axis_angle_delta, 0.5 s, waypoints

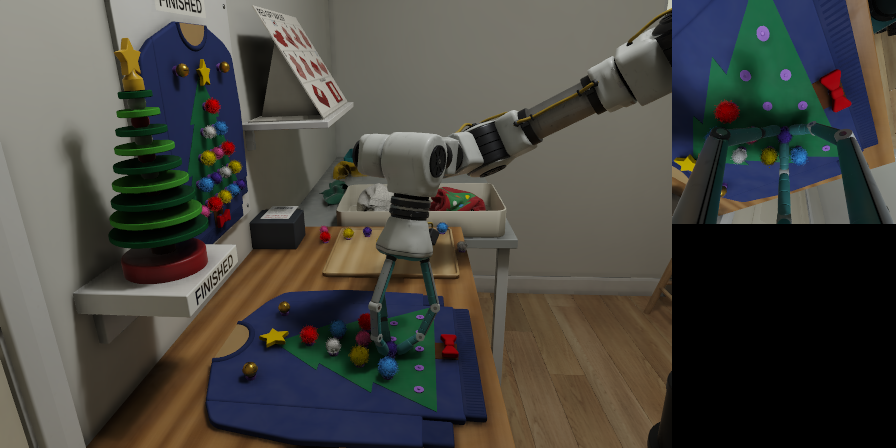R 512 63 852, 14 23 -96, -50 85 14, 17, tips 0 -13 197, 12 8 197, -15 9 198. Base. Camera 466 717 1281, 17 -93 -32, -98 -16 -6

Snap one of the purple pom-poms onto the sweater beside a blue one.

position: 0.0 0.0 0.4; rotation: -0.79 0.61 -0.08 0.9; gripper: 0.2; thumb: 0.0 1.5 -0.5; index: -2.0 -1.2 -0.8; middle: 2.2 -1.3 -0.8
base: 0.0 0.0 0.0
